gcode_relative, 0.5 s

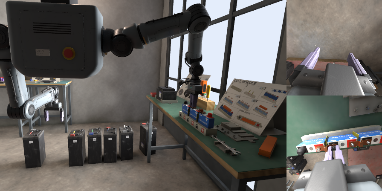R 228 -671 935, -1 0 -100, -98 -18 1, 12. L 454 259 751, 0 0 -100, 0 -100 0, 94. Base. Camera -770 -295 1175, 98 -7 -19, -6 -100 3

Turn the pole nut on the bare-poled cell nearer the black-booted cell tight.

T1 G91 G1 X0.4 Y-0.4 Z1.4 A0.0 B0.0 C-1.7 S27.0
